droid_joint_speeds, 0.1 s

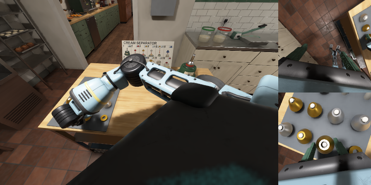R joints 106 2 -110 84 -123 76 107, 541 22 883, 49 -12 -86, -24 -97 0, 59. L joints 138 63 -101 92 104 -104 30, 473 410 1160, 0 0 -100, 0 -100 0, 110. Torso joints 464. Base. Head -40 48. Camera 138 -51 1380, 51 -43 -74, -64 -77 0

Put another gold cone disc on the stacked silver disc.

[0.19, 0.27, 0.10, 0.35, 0.09, 0.15, 0.05, 0.52, 0.00, -0.02, 0.00, -0.02, 0.00, 0.00, 0.00, 0.00, -0.001, 0.000, 0.000, 0.00, 0.00, 0.00]
